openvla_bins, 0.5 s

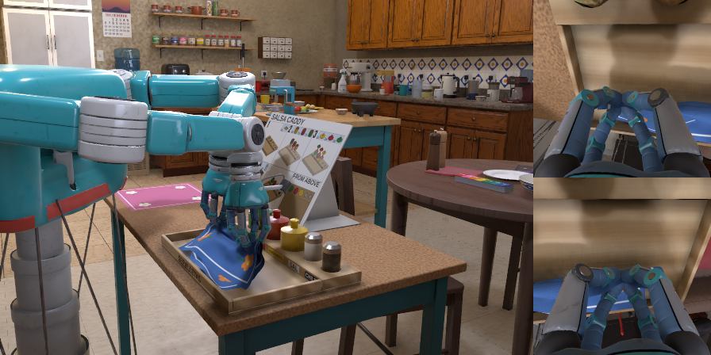R -33 131 973, 6 99 9, -29 10 -95, 5, tips 0 -12 120, 8 0 121, 0 7 121, -5 0 119. L -106 98 1111, -9 93 35, 95 19 -25, 3, tips 0 9 120, 9 0 120, 0 -8 120, -6 0 119. Base. Camera 1183, 1 -98 -21

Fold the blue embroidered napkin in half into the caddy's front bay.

151 129 141 128 128 128 0 128 128 128 128 128 128 128 128 128 128 128 128 151 129 141 128 128 128 0 128 128 128 128 128 128 128 128 128 128 128 128 128 128 128
